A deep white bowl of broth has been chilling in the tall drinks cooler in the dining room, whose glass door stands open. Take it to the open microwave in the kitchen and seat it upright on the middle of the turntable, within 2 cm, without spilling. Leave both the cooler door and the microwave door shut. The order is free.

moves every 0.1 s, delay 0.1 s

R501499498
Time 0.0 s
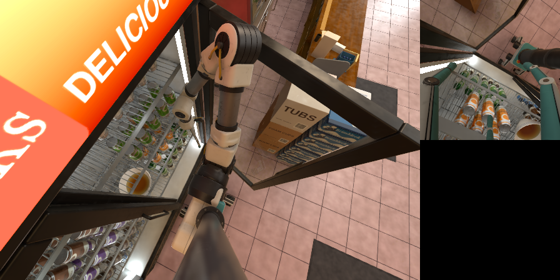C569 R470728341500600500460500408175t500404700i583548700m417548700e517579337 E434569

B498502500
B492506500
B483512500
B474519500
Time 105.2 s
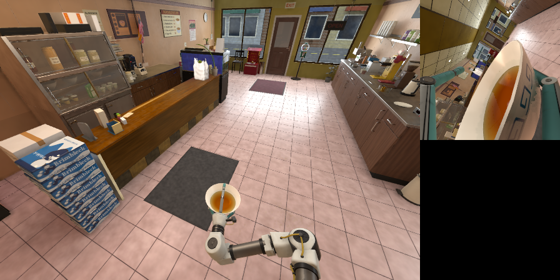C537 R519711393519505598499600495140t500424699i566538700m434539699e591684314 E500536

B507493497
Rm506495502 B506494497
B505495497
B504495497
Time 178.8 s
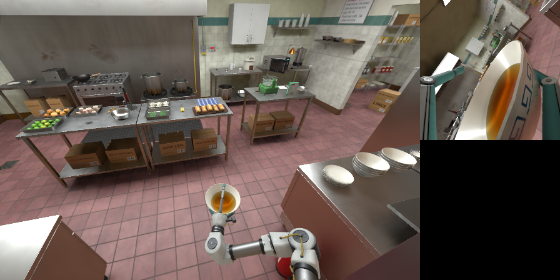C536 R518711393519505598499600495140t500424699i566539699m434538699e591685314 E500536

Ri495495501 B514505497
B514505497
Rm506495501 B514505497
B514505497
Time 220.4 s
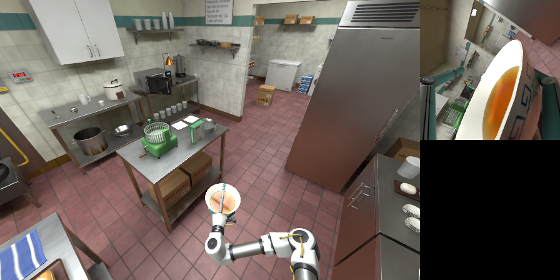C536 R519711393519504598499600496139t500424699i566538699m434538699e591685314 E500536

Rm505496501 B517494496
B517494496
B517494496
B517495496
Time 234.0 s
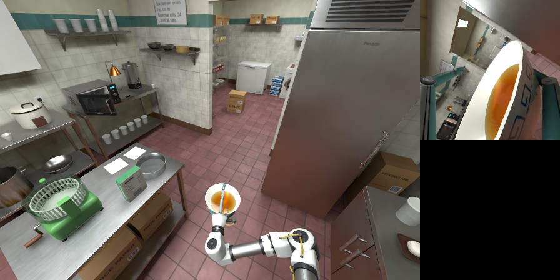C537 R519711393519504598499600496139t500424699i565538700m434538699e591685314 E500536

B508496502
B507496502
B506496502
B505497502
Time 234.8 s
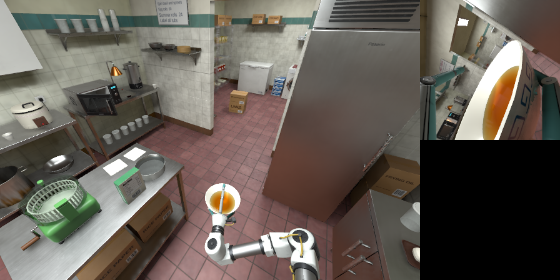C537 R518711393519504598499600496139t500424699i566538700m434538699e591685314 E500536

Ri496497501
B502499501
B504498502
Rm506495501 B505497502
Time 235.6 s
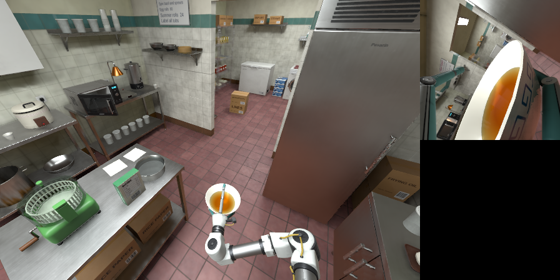C536 R519711393519504598499600496139t500424699i566538699m434538699e591685314 E500536

Rm505496502 B508495503
B509495503
B509495503
Ri496496501 B509495503
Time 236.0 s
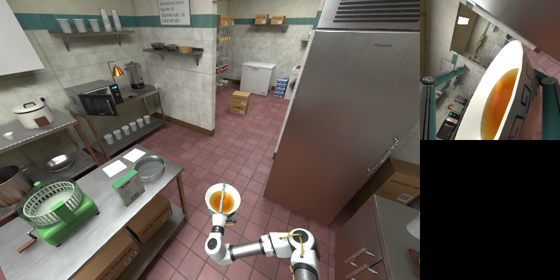C536 R519711393519504598499600496140t500424699i566538699m434538700e591685314 E500536

B509495503
B509495503
Rm506496501 B508496503
B507496502
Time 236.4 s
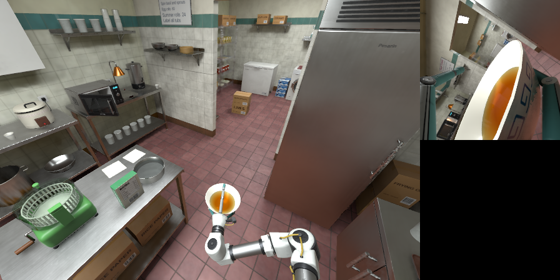C537 R519711393519504598499600496140t500424699i566538699m434538700e591685314 E500536

B506497502
B505497502
Ri495496501 B503498501
B502498501
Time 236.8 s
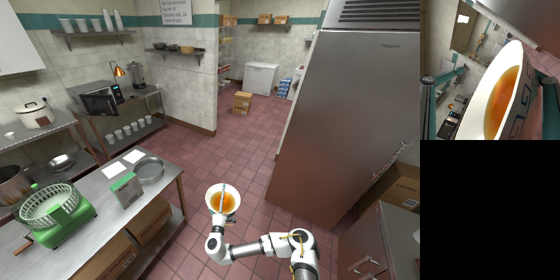C537 R519711393519504598499600496139t500424699i566538699m434538700e591685314 E500536

Rm505495500
hold
B501499500
Rm505496501 B503499500
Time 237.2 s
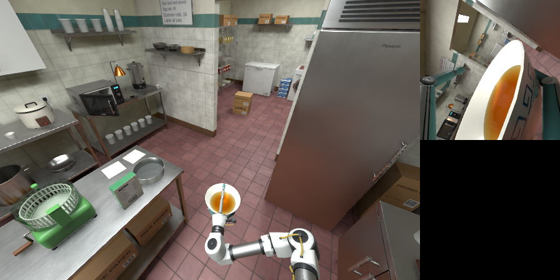C537 R518711393519504598499600496139t500424699i566538699m435538699e591685314 E500536

Ri495497501 B504498501
B505497502
B506496502
B507496502
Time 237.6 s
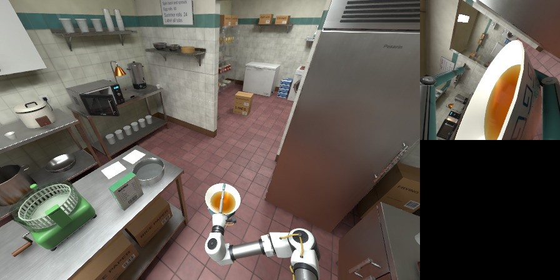C536 R519711393519504598499600496139t500424699i566538699m434538699e591685314 E500536

B508496503
Rm504497502 B508496503
B509495503
B509495503
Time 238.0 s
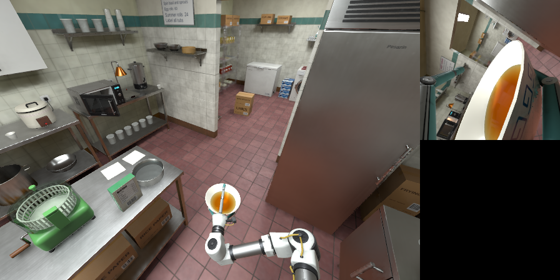C537 R519711393519504598499600496140t500424699i566539699m434539699e591685314 E500536

B509495503
Rm506495501 B509495503
B509495503
B508495502
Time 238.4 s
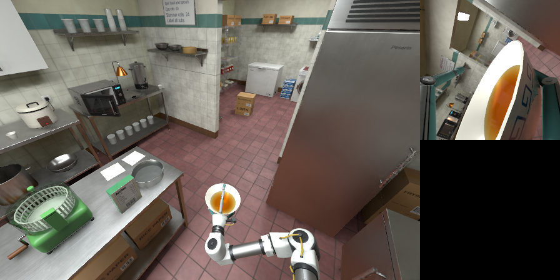C536 R519711393519504598499600496140t500424699i566539699m434538699e591685314 E500536

Ri496495501 B507496502
B507496502
Ri496496501 B506497502
Ri495496502 B505497502
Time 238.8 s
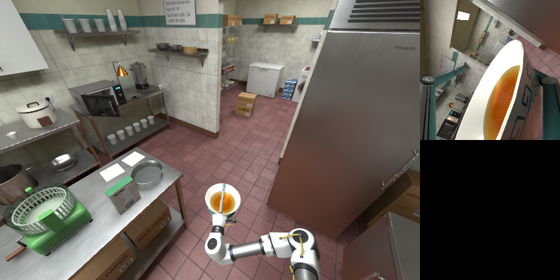C536 R519711393519504598499600496139t500424699i566538699m434538699e591685314 E500536

B504498502
B503498501
hold
hold
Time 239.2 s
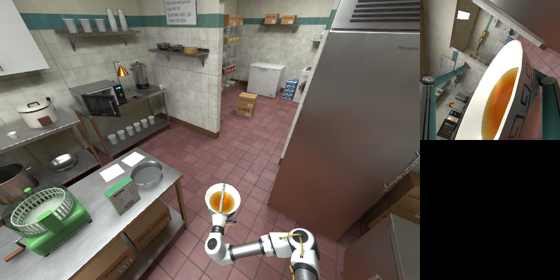C537 R519711393519504598499600496139t500424699i566538700m434538699e591685314 E500536

B501500500
B502499501
B504498501
B505497502
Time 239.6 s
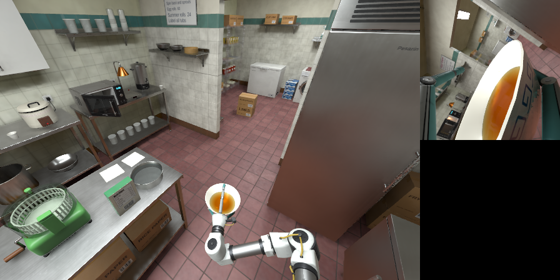C537 R519711393519504598499600496139t500424699i566538700m434538699e591685314 E500536

B506496502
B507496502
Ri494497500 B508496502
B508495503
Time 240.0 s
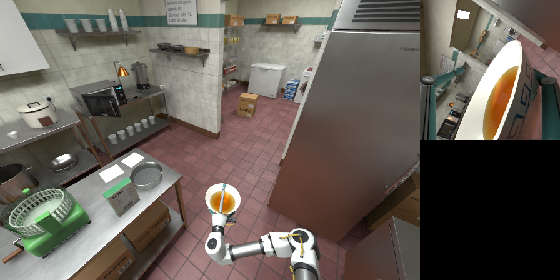C536 R519711393519504598499600496139t500424699i566538700m434538699e591685314 E500536

B509495503
B509495503
B509495503
B509495503
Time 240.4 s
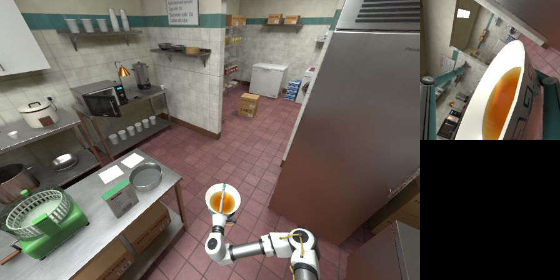C537 R519711393519504598499600496139t500424699i565539699m434538699e591685313 E500536

Ri496496501 B509495503
Ri496496502 B508495503
B507496503
B507496502
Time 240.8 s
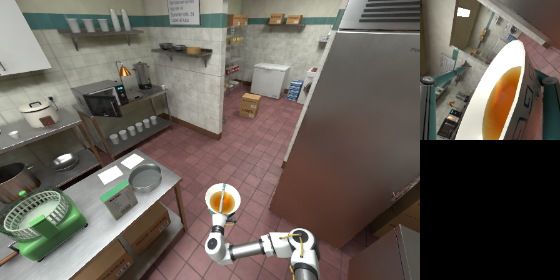C537 R519711393519504598499600496140t500424699i566539699m434538699e591685314 E500536

B506497502
Ri495495501 B505497501
B504498501
hold
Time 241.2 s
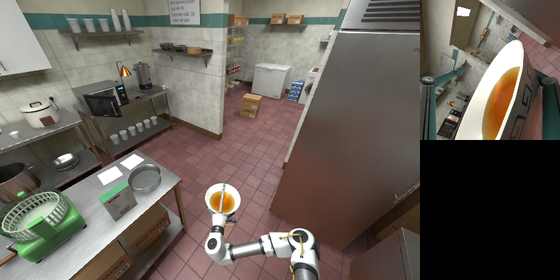C537 R519711393519504598499600496139t500424699i566538699m434538699e591685314 E500536

B501499501
hold
B501499500
B503499500
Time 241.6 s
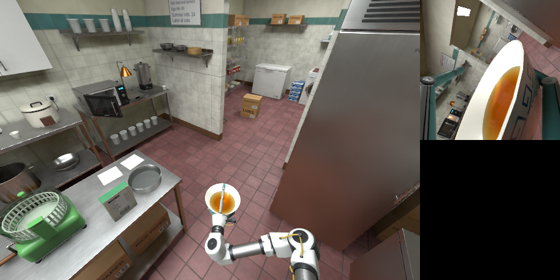C537 R519711393519504598499600496139t500424699i566538699m434538699e591685314 E500536

B504498501
B505497502
B506496502
B507496502
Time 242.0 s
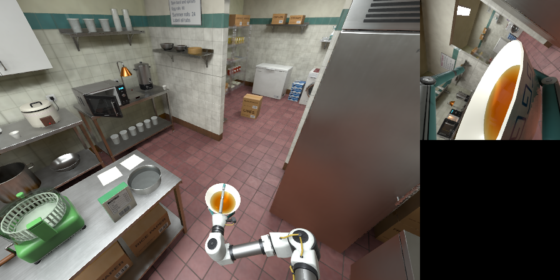C536 R519711393519504598499600496139t500424699i566538699m434538699e591685314 E500536

B508496503
B508495503
B509495503
B509495503
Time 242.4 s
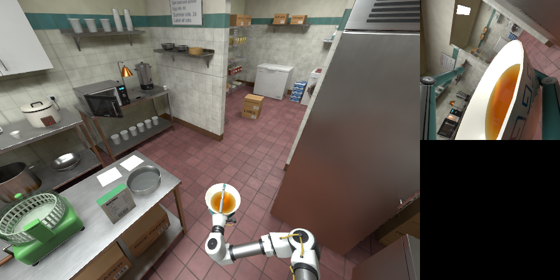C537 R519711393519504598499600496139t500424699i566538699m434538699e591685314 E500536

B509495503
B509495503
B509495503
Rm505496501 B508495503
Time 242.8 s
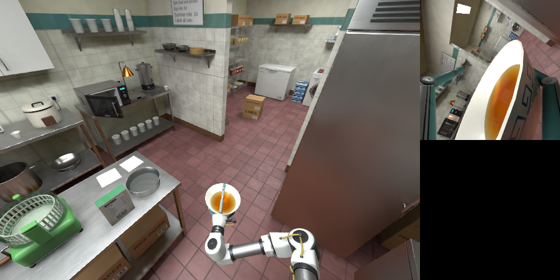C536 R519711393519504598499600496139t500424699i566538699m434538699e591685314 E500536

B507496502
Ri495497501 B507496502
B506497502
B505497502
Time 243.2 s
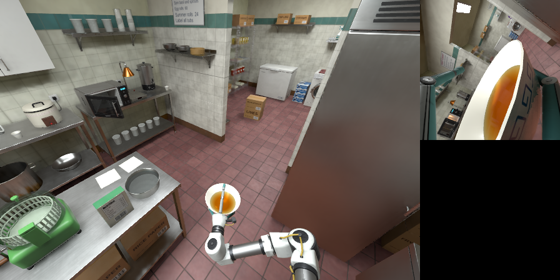C536 R519711393519504598499600496139t500424699i566538699m434538699e591685314 E500536

B503498501
B502499501
hold
B501500500
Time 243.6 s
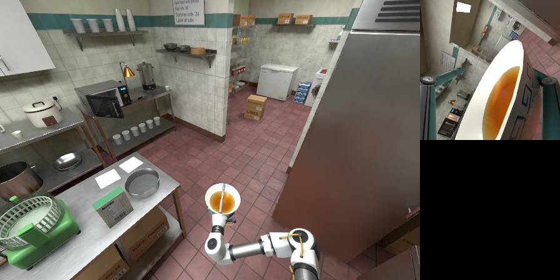C537 R518711393519504598499600496139t500424699i566538699m434538699e591685314 E500536

B502499500
Ri496496502 B503498501
B504497501
B505497502
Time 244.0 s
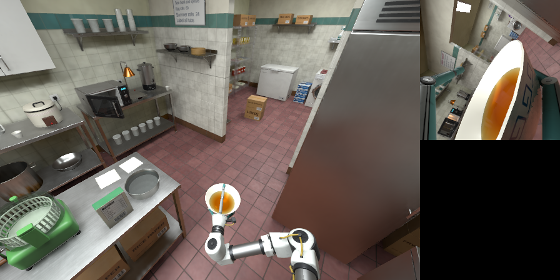C537 R519711393519504598499600496140t500424699i566539700m434538699e591685314 E500536

Ri495496501 B506497502
B507496502
B508495502
Ri495496501 B509495503
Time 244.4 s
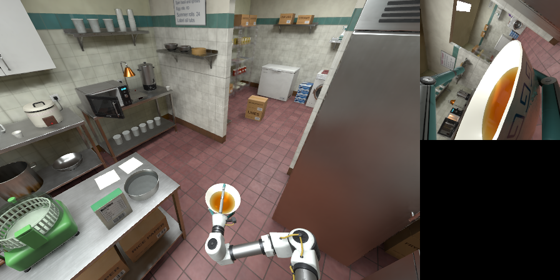C536 R519711393519504598499600496140t500424699i566538700m434538699e591685314 E500536

B509495503
B509495503
B509495503
B509495503
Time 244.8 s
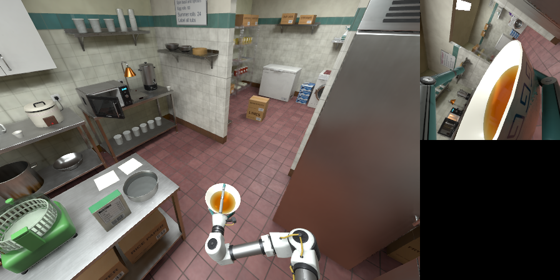C537 R519711393519504598499600496140t500424699i566538700m434538699e591685314 E500536

B508495503
B508496503
B508496503
B507496502
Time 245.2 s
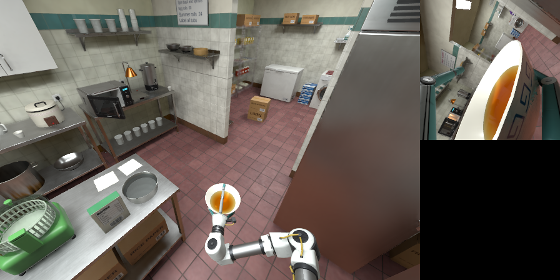C536 R519711393519504598499600496139t500424699i566538700m434538699e591685314 E500536

B505497502
Ri495496500 B504498501
B503498501
B502498501
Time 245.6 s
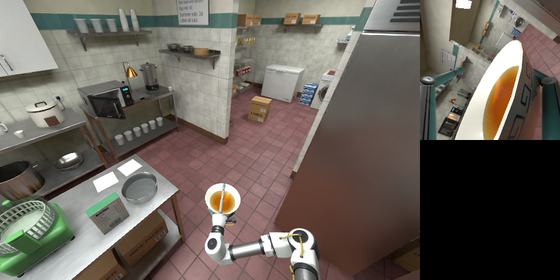C536 R518711393519504598499600496139t500424699i566538699m434538699e591685314 E500536

Ri495496501
B501500500
B502499500
B503498501
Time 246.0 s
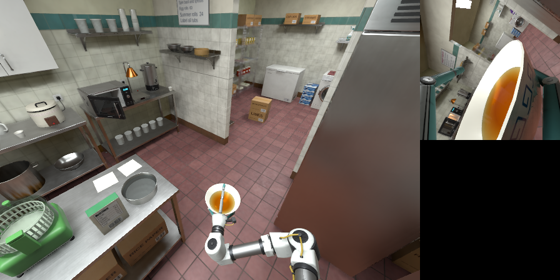C536 R518711393519504598499600496139t500424699i566538699m434538699e591685314 E500536

Rm505495502 B504498502
Ri496496502 B506497502
B507496502
B507496502
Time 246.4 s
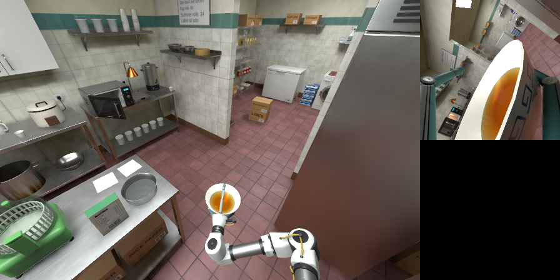C536 R519711393519504598499600496140t500424699i566538699m434538700e591685314 E500536

Rm505496501 B508496502
B508495503
Ri494496501 B509495503
B509495503
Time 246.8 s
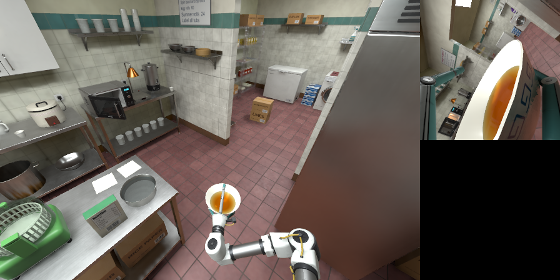C537 R519711393519504598499600496140t500424699i567538699m434538700e591685314 E500536

Rm506496500 B509495503
B509495503
B509495503
Rm505496501 B508495503
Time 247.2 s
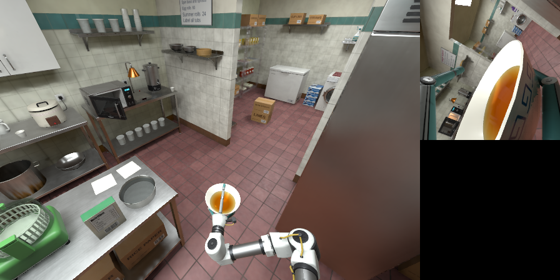C536 R519711393519504598499600496139t500424699i566538699m434538699e591685314 E500536

B507496502
B506497502
B505497502
B504497501
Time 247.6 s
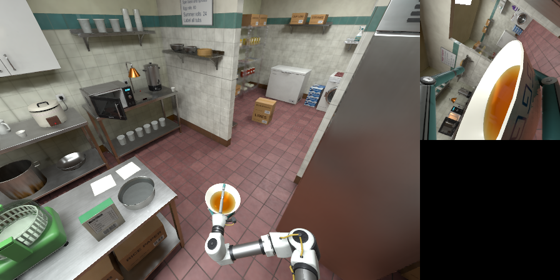C537 R518711393519504598499600496139t500424699i566538699m434538699e591685314 E500536

B504498501
hold
Ri496496502m505496502
hold
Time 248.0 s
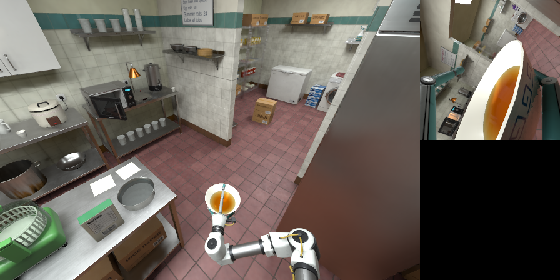C537 R518711393519504598499600496139t500424699i566538699m434538699e591685314 E500536

hold
B501499500
Ri495496501
hold
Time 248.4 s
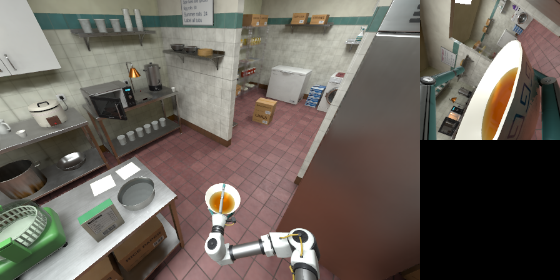C536 R519711393519504598499600496140t500424699i566538700m434538700e591685314 E500536

B501499501
B502499501
Ri495496500 B502499501
B502499501
